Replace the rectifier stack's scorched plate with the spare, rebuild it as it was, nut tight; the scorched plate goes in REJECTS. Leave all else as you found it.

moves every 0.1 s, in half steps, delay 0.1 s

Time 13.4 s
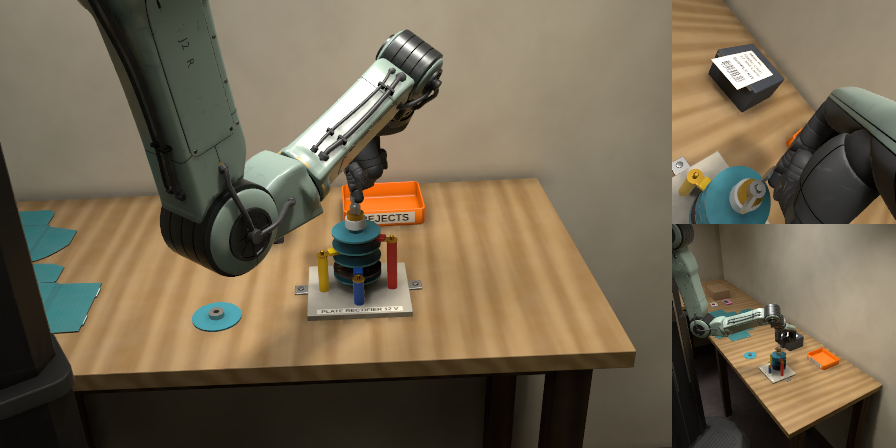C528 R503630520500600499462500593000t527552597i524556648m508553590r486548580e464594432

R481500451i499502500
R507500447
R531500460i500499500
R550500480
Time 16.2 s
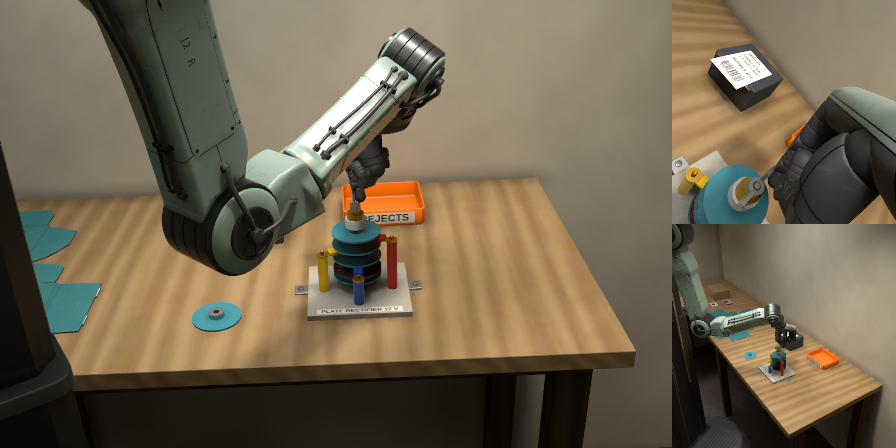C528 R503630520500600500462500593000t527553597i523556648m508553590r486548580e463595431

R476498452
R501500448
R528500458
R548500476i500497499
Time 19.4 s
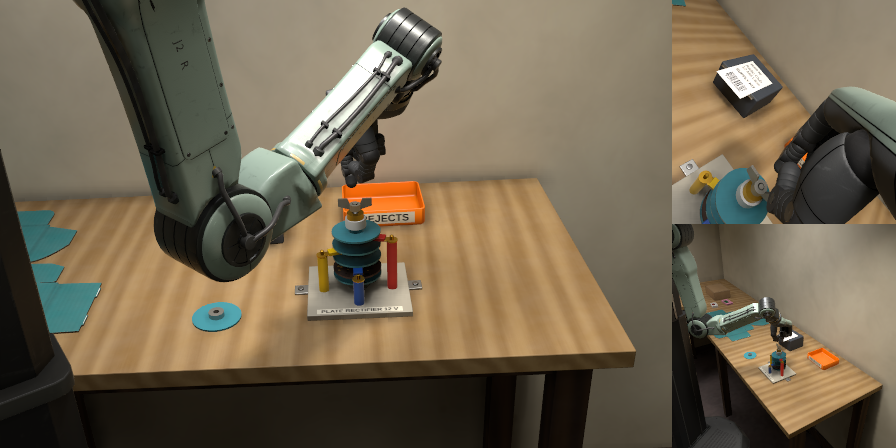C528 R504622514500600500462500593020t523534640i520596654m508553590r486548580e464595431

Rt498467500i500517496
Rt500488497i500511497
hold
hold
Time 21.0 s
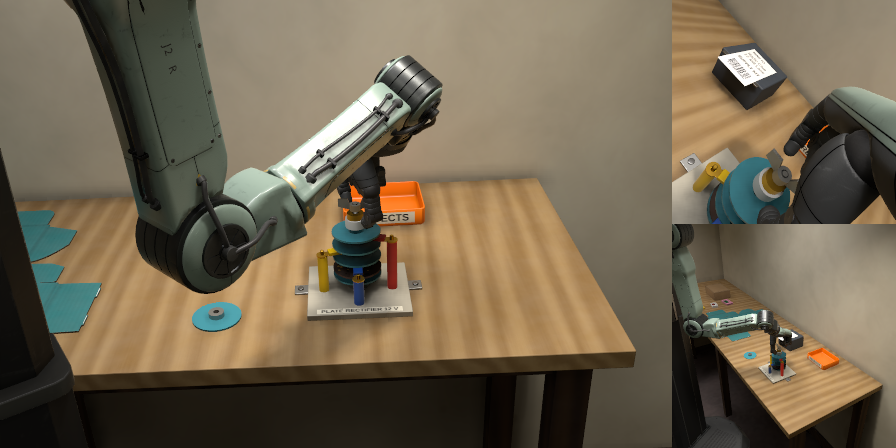C528 R504635515498600504465495594035t521520635i520596643m508553590r486548580e460595426

Rt501507496i501497492
Rt501507498i501497495
Rt500506499i501496498
Rt500498500
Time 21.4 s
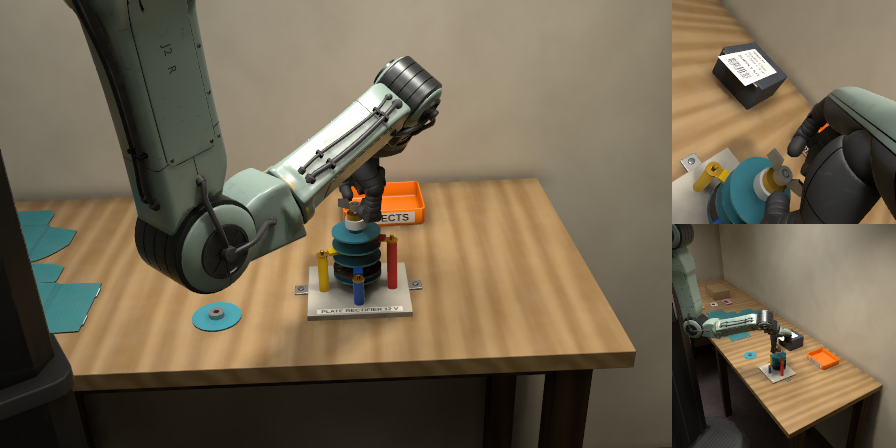C528 R504635515498600505465495594025t522527629i522590632m508553590r486548580e460595426

Rt500498500i500496500
Rt500501500i500495500
Ri501495500
Rt500504500i501495500
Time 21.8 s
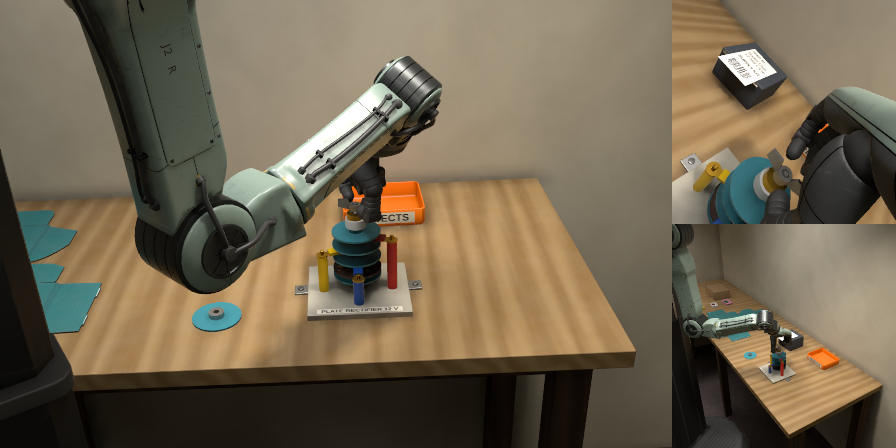C528 R504635515498600505465495594020t522529629i523583631m508553590r486548580e460595426

Rt500503500i501495500
Ri500495500
Rt500502500i500495500
Rt500503500i500495500
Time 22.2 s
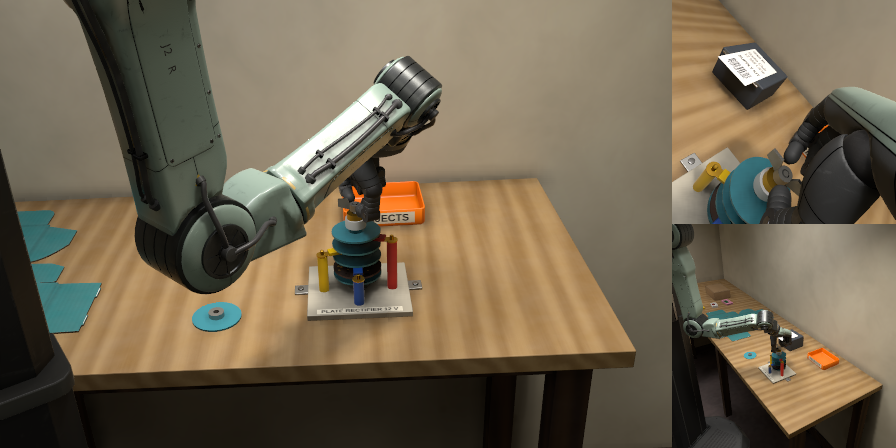C528 R504635515498600504465495594013t522532629i523577631m508552590r486548580e460595426

Rt500503500i501495500
Rt500504500i501495500
Rt500504500i501495500
Rt500504500i501495500
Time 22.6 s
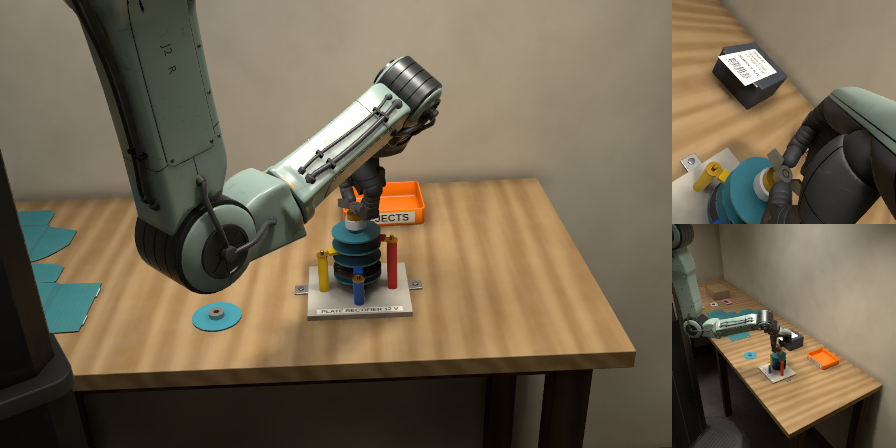C528 R504635515498600504465495594006t523536629i524571631m508552590r486548580e460595426

Rt500503500i500498500
Rt500500499i500498499
Rt500504497i500494496m500500497r500500497
Rt501508495i502490494m500499496r500500496
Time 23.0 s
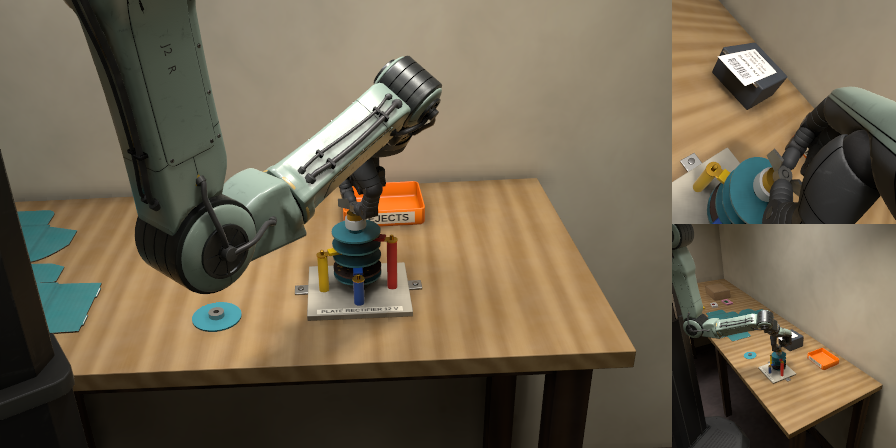C528 R504635515498600504465495594004t522538629i525570631m508552590r486548580e460595426

Rt501509495i502490494
Rt501510496i502489495m500500496r500500496
Rm500500496
Rm500500496r500500497
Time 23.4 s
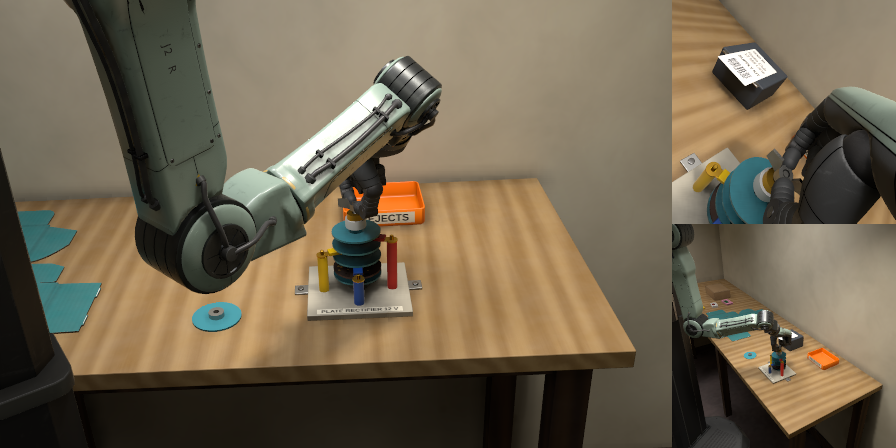C528 R504635515498600504465495594002t522539628i524568630m508552585r486548574e460595426

Rm500500496r500501497
hold
Rm500500496r500501497
R500496500
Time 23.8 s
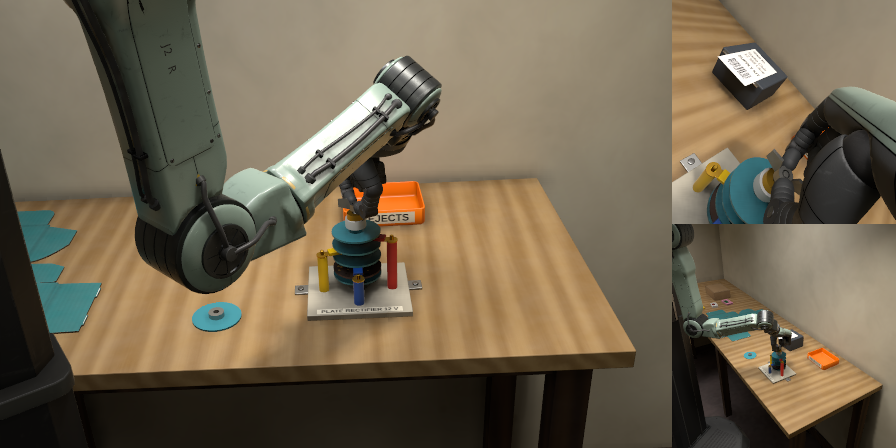C528 R504635515498600504465495594002t522539628i524568631m508552580r486549571e460595426

R500482500m500501497r500501497
R505466496
R524466477
R546478459502498501500m500501499r500502499
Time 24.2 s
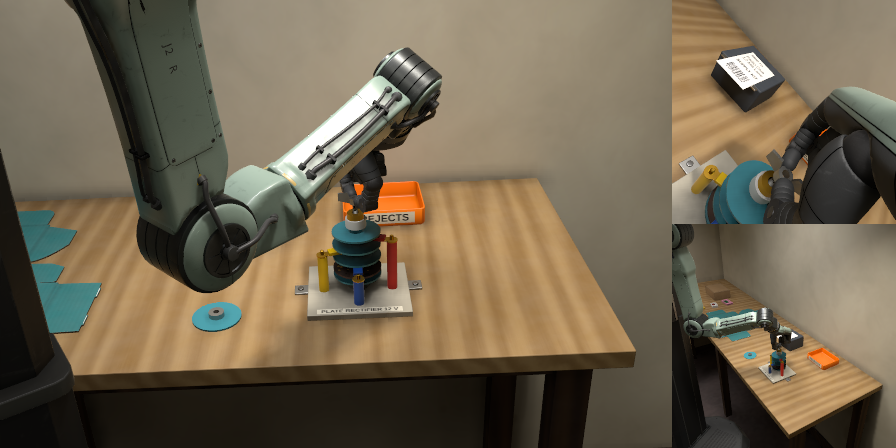C528 R504631514498600505465495594002t522539628i524568631m508553577r486550568e460595427

R561508447
R569538442499498502500
R566560443497498501500
R559572448
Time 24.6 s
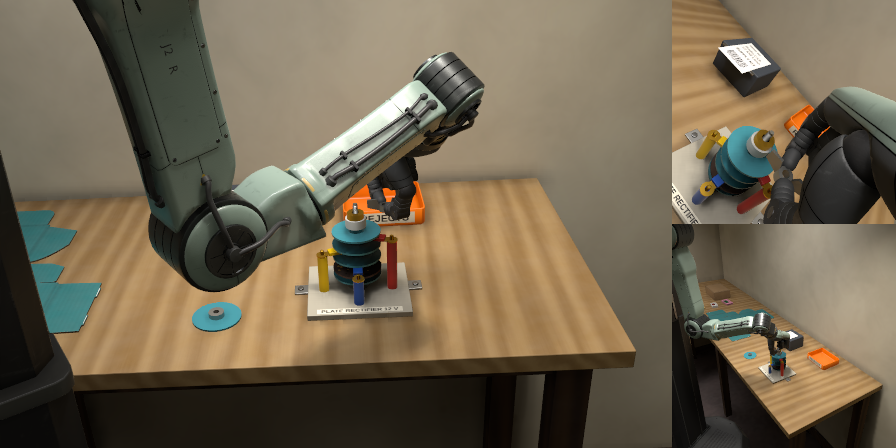C528 R518634502497600506464494593003t522539628i524568631m508554576r486552567e465595427

R551580453
R549584456499498497500
R549584456
R548582458
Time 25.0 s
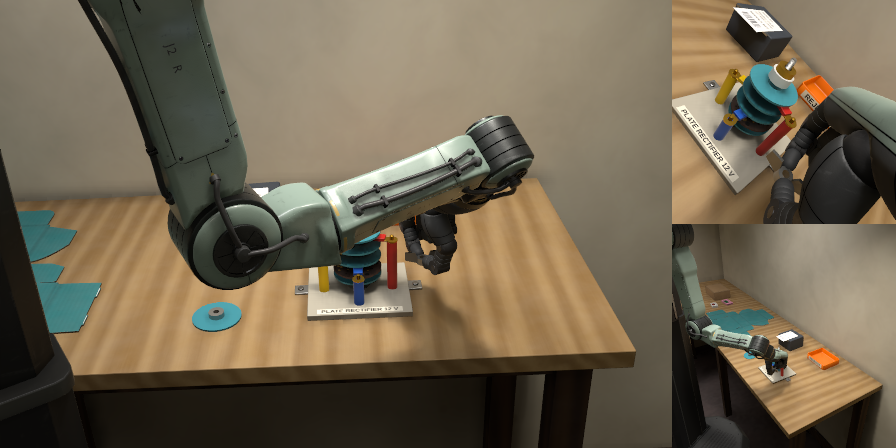C528 R528650492497600505463494593003t522539628i524568631m508554576r486552567e468594427

R536572467
R524558477
R511544488
R504532497
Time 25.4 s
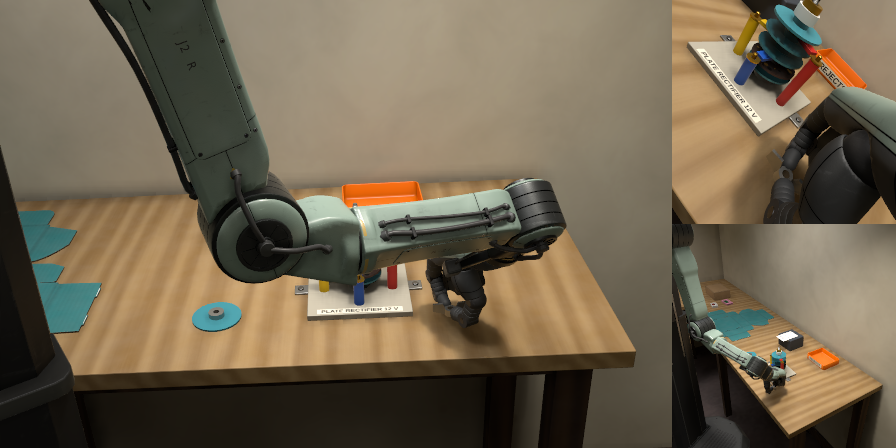C528 R537667485497600505463494593003t522539628i524568631m508554576r486552567e476593428

R500518500498498499500
hold
hold
hold
